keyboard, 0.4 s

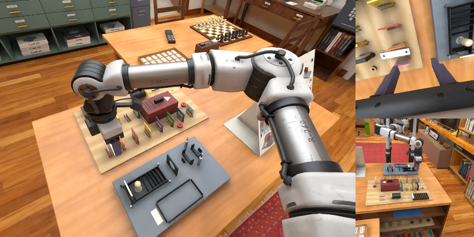R -155 459 300, 0 100 0, 58 0 -82, 68. Base. Camera 578, 7 75 66, 100 -9 0

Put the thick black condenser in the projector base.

> a43 w83
